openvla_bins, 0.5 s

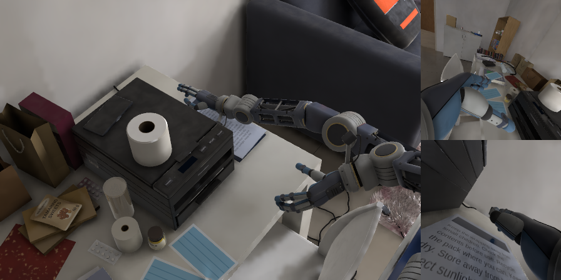R -64 -103 1660, -60 40 70, -57 -82 -2, 37, tips 43 73 64, 22 119 84, 4 126 88, -10 88 102. L 178 97 1098, -74 -12 66, 52 -72 46, 81, tips 13 10 103, 18 -89 104, 3 -89 105, -11 -90 102. Camera 1196, -5 -65 -76

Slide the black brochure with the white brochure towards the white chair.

127 130 129 128 128 128 118 128 128 128 128 128 128 128 128 128 128 128 128 128 128 128 128 128 128 255 128 128 128 128 128 128 128 128 128 128 128 128
